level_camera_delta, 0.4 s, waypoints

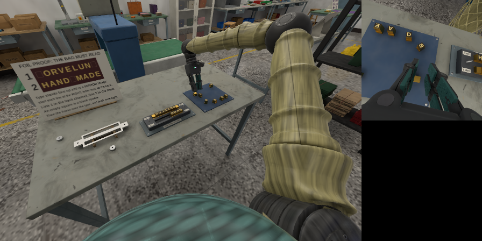R 101 466 743, 24 87 -43, -87 -1 -50, 25. Base. Camera 542, 0 72 70, 100 0 0

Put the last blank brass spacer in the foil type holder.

R503507504501496499500 B500500500
